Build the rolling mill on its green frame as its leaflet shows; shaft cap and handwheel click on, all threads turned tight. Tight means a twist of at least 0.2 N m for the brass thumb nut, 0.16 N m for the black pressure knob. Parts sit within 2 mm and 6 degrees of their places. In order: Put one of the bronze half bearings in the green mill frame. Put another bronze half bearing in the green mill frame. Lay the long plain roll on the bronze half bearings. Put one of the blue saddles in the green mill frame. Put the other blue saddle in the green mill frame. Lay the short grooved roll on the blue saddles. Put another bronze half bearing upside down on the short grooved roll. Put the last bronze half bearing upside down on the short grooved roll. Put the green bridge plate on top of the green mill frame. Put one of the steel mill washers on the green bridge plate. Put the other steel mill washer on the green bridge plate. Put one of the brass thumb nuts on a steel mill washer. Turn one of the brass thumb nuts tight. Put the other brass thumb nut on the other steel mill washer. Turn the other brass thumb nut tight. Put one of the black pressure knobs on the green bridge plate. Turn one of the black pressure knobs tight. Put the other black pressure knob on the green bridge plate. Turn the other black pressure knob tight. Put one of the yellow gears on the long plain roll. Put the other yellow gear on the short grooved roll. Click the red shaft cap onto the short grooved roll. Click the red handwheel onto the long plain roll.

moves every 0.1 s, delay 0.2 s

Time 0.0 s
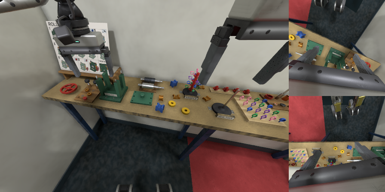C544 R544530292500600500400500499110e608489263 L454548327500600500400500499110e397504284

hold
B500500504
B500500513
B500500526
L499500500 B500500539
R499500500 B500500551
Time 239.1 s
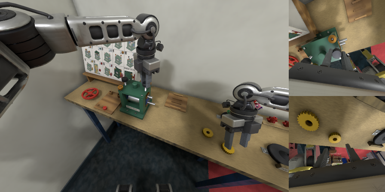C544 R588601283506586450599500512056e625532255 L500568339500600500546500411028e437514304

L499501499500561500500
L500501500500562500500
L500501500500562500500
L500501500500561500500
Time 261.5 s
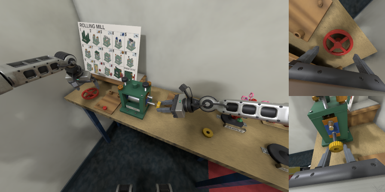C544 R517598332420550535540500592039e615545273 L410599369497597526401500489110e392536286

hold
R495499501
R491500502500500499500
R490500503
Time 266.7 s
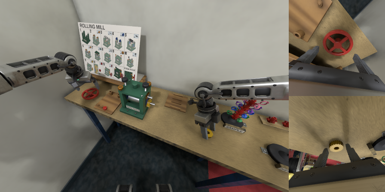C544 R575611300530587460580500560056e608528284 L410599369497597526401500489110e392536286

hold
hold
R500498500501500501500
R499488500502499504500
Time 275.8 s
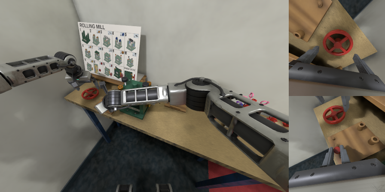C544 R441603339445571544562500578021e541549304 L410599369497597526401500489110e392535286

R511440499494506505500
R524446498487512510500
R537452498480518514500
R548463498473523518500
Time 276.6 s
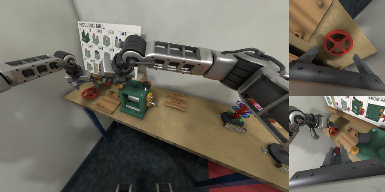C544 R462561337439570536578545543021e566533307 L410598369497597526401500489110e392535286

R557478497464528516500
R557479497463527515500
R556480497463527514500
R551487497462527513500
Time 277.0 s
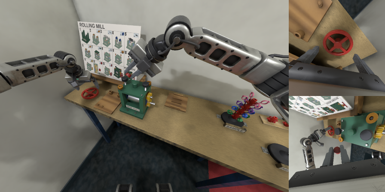C544 R486551336433569527567572481021e588535299 L410598369497597526401500489110e392535286

R544498497461527511500
R533515498460527510500
R523529499460526509500
R512544499460526508500
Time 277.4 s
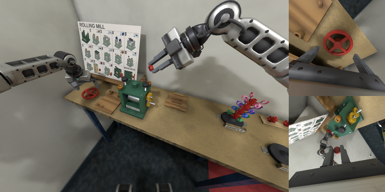C544 R507545334428568516535555424021e603536289 L410598369497597526401500489110e392535286

R504554499461525507500
R500558498462524505500
R500556498464522504500
R500548499469519503500
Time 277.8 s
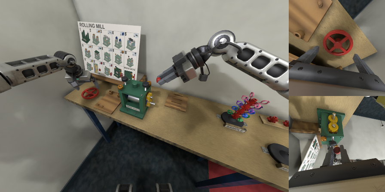C544 R514562333424565505496503400021e607544283 L410598369497597526401500489110e392535286

R500538499475515501500
R500525499483509500500
R500514500491505500500
R500507500496503500500
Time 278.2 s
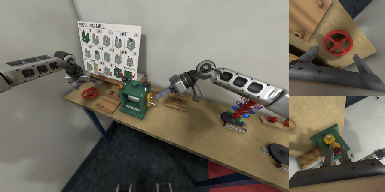C544 R514582333421562497470458414021e607551282 L410598369497597526401500489110e392535286

R500502500498501500500
hold
R499500500
hold
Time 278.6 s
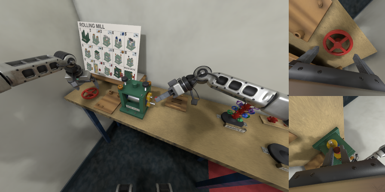C544 R514586333421561496465450421021e606553282 L410598369497597526401500489110e392535286

R500500500
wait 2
R495499502
R491499503
R490500504
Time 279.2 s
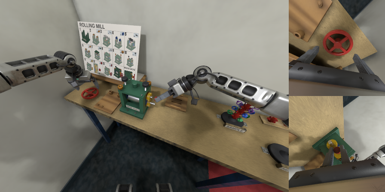C544 R514586333421561495466450420021e606553282 L410598369497597526401500489110e392535286

R493500503
R496500502
hold
hold
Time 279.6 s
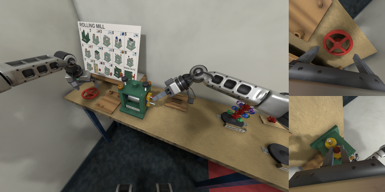C544 R510586334421561495466450420021e603553284 L410598369497597526401500489110e392535286

hold
R497500501
R493500502
R492500503
R492500504
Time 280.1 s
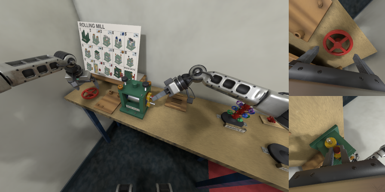C544 R509586334421561496466450420021e603553285 L410598369497597526401500489110e392535286

R490500505
R487500506
R483500507 L498502501
R480500508 L497502501
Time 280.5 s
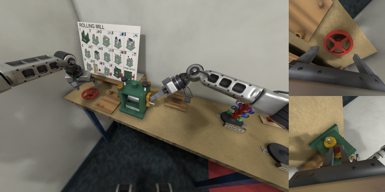C544 R507586335422562494466450421021e600553287 L410598369497597526401499489110e391535287

hold
R481499508
hold
hold
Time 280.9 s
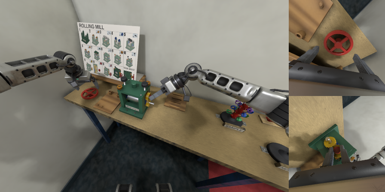C544 R506586336423563493466450421021e599553288 L410597369496596526401499489110e391535287

R485499506
R489499504
R494499502 L499503502
R498499501
R502499499
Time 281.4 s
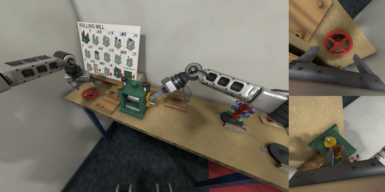C544 R507586335423563493466450421021e600553288 L410598369496597526401499489110e391535287

R505499497
R507499497 L501500500
L502499500
hold
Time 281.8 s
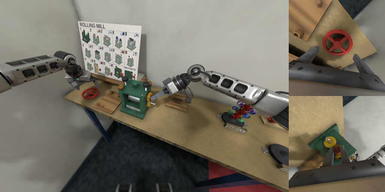C544 R509586334421562496465450421021e602553285 L410598369497597526401500489110e392535286

hold
R499499500 L499499499
R496499502
R495499502
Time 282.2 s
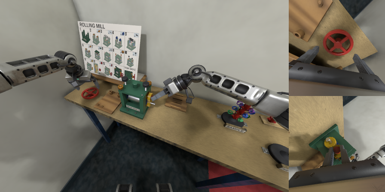C544 R509586334421561496466450420021e603553285 L411598369497597526401500489110e392535286

hold
hold
hold
R501500499
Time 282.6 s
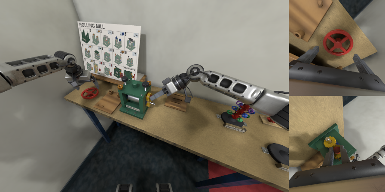C544 R508586335421562495466450420021e601553286 L410598369497597526401500489110e392535286

R503500499
hold
R503499499
hold
hold
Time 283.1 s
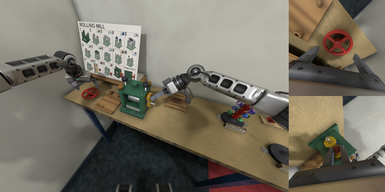C544 R508586335421561496466450420021e602553286 L410598369497597526401500489110e392535286

hold
R501500500
R500500500500500500510
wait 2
R500500500
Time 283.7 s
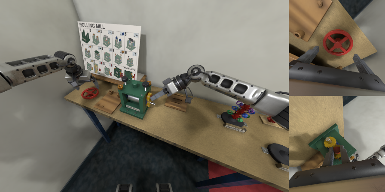C544 R508586335421561496466450420029e602553286 L410598369497597526401500489110e392535286

R501499500
R507492500
R515486499501500499500
R526486495503498495500
R536489489506495490500
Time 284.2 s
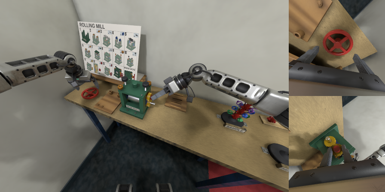C544 R510584335421562496465450420031e603552285 L410598369497597526401500489110e392535286

R547493483508492486500
R554495479510490482500
R558495478510489481500
R559494478509489480500
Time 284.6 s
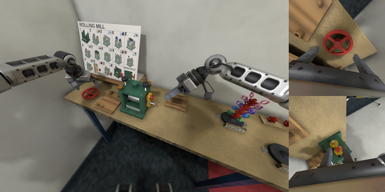C544 R527580329433574496465464413031e611546279 L410598369497597526401500489110e392535286

R559494478508488480500
R559494477507487480500
R559494477506487480500e514484471
R559493478505486480500e513484470
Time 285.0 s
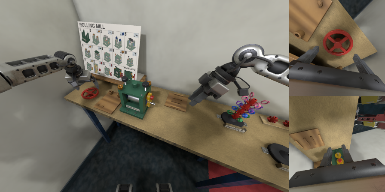C544 R552577320457590498473485405031e620538267 L410598369497597526401500489110e392535286

R557493479504487481500e510488471
R553494481502488483500
R544495484501490485500
R534495487501491488500
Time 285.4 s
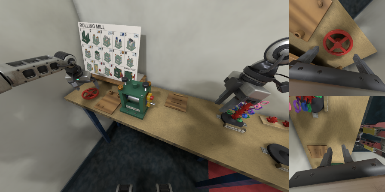C544 R576575311484599500489498401031e626532254 L410599369497597526401500489110e392535286

R523496492501494492500
R514498495500497495500
R507499498
R502500499500499499500
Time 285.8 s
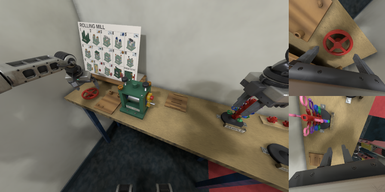C544 R589573306498600500500500400031e627531246 L410598369497597526401500489110e392535286

R500500500
hold
hold
hold
hold
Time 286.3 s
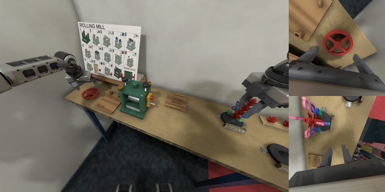C544 R590573305500600500501500400031e628531245 L410598369497597526401500489110e392535286

Le500510499
Le500516498
Le500516497
Le501515498
Le502514499
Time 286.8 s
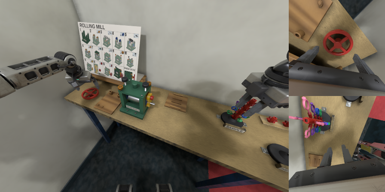C544 R590573305500600500501500400031e628531245 L410599369497597526401500489110e392539286

Le503514500
hold
hold
hold
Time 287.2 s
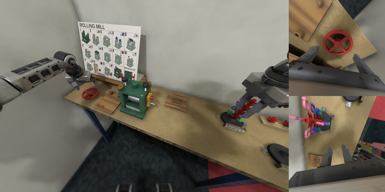C544 R590573305500600500501500400031e628531245 L410598369497597526401500489110e393545285

L501497501501493495500
L502494501503485489500
L503491501504476482500
L503488501504469476500
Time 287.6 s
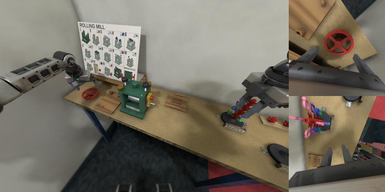C544 R590573305500600500501500400031e628531245 L411598369500596527402505482110e393545285

L503487501502466473500
L502488501500465471500
L500492499498466470500
L497496497496467469500
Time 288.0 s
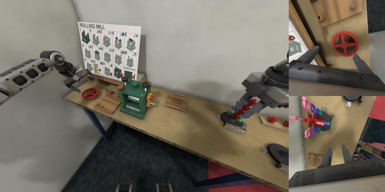C544 R590573305500600500501500400031e628531245 L412593370519592535427537443110e388547281

L496499495493468468500
L496502495491469468500
L497506497489471467500
L499508498488473467500
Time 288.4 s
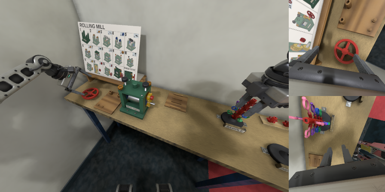C544 R590573305500600500501500400031e628531245 L411591368540581543484552416110e384550274

L501509499486475467500
L502509500485478469500
L503508501487483473500
L503507501489487479500
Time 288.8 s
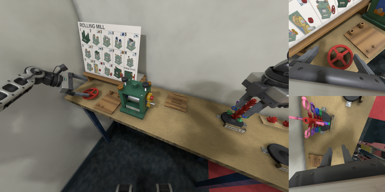C544 R590573305500600500501500400031e628531245 L410595368558565548540529413110e383555269

L501504500492492486500
L501502500495496492500
L500501500498498496500
L500501500
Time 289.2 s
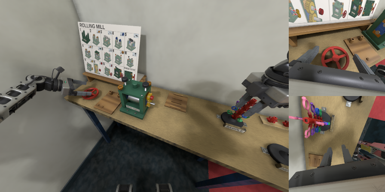C544 R590573305500600500501500400031e628531245 L411597368567555550559502419110e385559269

hold
hold
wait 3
L500508499
L500515499
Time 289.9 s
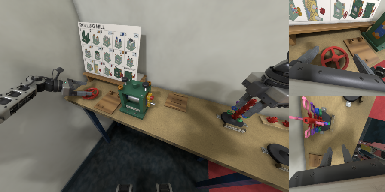C544 R590573305500600500501500400031e628531245 L411597368567554550560500420110e385559270

L501520499
L501519500
L501516500
L500510500
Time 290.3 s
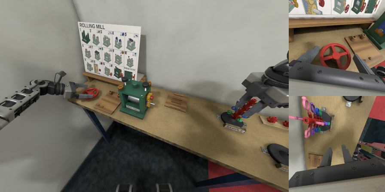C544 R590573305500600500501500400031e628531245 L412603368567554550559500420110e386561270

L500504500
L500501500500500500480
hold
hold
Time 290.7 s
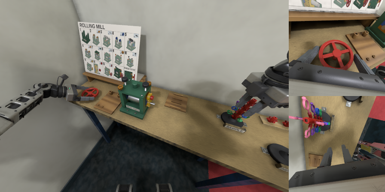C544 R590573305500600500501500400031e628531245 L412607368567554550559500420110e388563270

hold
L499498500
L500487500
L500473501502501501500
L500455501504503503500
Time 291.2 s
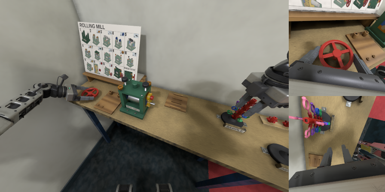C544 R590573305500600500501500400031e628531245 L411607367567554550559500420103e388563270

L500442500506505505500
L500435499507506506500
L502435499508506506500
L508437497508505506500
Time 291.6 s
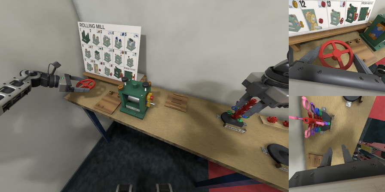C544 R590573305500600500501500400031e628531245 L412586368567555550555509417103e383557269

L517442495509505507500
L532456490509504509500
L546471486509503510500
L556485482509502510500
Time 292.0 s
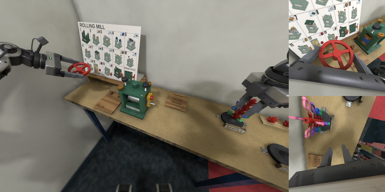C544 R590573305500600500501500400031e628531245 L416561366565556552547525415103e379547267

L559492481508502510500
L561496480507502511500
L562496480507502511500
L562496480507502511500
